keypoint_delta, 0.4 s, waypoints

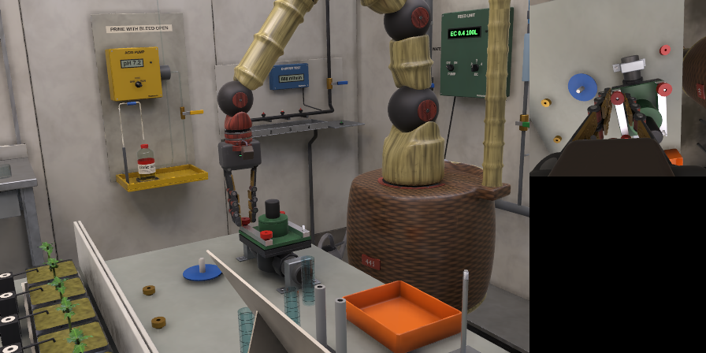R -69 378 1233, 1 100 0, 95 -1 32, 25. Camera 513, -1 23 97, 100 5 0

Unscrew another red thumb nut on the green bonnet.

R499500500510499495491499507
